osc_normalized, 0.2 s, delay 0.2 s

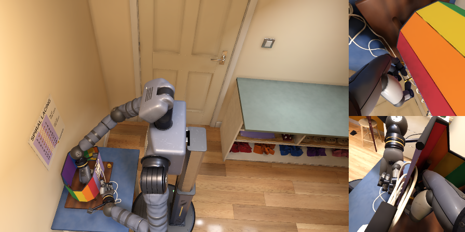R 419 42 143, -38 -13 -92, -6 99 -11, 0, tips 18 37 106, 20 52 108, 6 44 66, -10 42 58, -22 41 53. L 393 31 148, 35 -91 21, -10 19 98, 6, tips 18 -32 107, 18 -63 108, 7 -43 73, -10 -41 64, -22 -40 58. Base. Camera 46 649 1600, -4 -61 -79, -100 -3 7

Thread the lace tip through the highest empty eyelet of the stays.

[0.106, 0.000, 0.017, 0.011, 0.014, -0.038, 1.00, 0.000, 0.000, 0.000, 0.000, 0.000, 0.000, 0.000, 0.000, 0.000, 0.000, 0.000, 0.000, 0.000, 0.000, 0.000, -0.043, 0.076, 0.039, -0.011, -0.008, 0.001, 0.88, 0.000, 0.000, 0.000, 0.000, 0.000, 0.000, 0.000, 0.000, 0.000, 0.000, 0.006, 0.006, 0.000, 0.000, 0.000, 0.000, 0.000, 0.000]
